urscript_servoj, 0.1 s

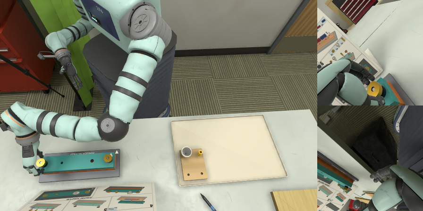R joints -9 18 -21 134 -138 75 -52, 307 -19 134, 43 87 25, -21 36 -91, 81, tips 13 -10 103, 18 89 104, 3 90 105. L joints 67 37 -61 86 77 -125 151, 580 178 88, 0 -1 -100, -62 -79 1, 36, tips 13 -15 105, 18 -63 106, 3 -64 105. Torso joints 219. Base. Camera 417 578 792, -38 -33 -87, -69 72 3
servoj([-0.1566, 0.3113, -0.3663, 2.3464, -2.4040, 1.3057, -0.9104]) # right
rq_move(0) # right
set_thumb([0.013, -0.010, 0.103]) # right
set_index([0.018, 0.089, 0.104]) # right
set_middle([0.003, 0.090, 0.105]) # right
servoj([1.1669, 0.6427, -1.0618, 1.4992, 1.3353, -2.1822, 2.6400]) # left
rq_move(142) # left
set_thumb([0.013, -0.015, 0.105]) # left
set_index([0.018, -0.063, 0.106]) # left
set_middle([0.003, -0.064, 0.105]) # left
set_torso([0.219])
set_base([0.000, 0.000, 0.0000])

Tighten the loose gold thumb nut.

servoj([-0.1561, 0.3115, -0.3657, 2.3455, -2.4028, 1.3057, -0.9109]) # right
servoj([1.1676, 0.6412, -1.0635, 1.4972, 1.3346, -2.1836, 2.6384]) # left
rq_move(175) # left
set_thumb([0.013, -0.021, 0.105]) # left
set_index([0.018, -0.057, 0.106]) # left
set_middle([0.003, -0.059, 0.105]) # left
set_base([0.000, 0.000, -0.0001])
